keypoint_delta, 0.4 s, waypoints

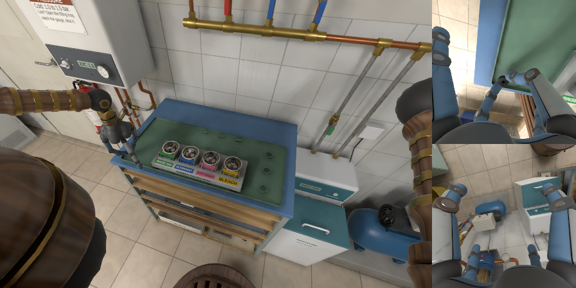R 821 450 154, 0 100 0, -25 0 97, 195, tips 0 -110 179, 109 0 179, 0 109 179, -109 0 179. L -421 666 549, 0 100 0, 75 0 66, 19, tips 0 18 178, 135 0 166, 1 -20 178, -135 0 166. Base. Camera 710, 0 75 66, 100 0 0

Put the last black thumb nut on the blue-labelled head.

R500500499m500500500 L557436495489501489512501509t500492496i486500508m499513494r514500508 B500500500
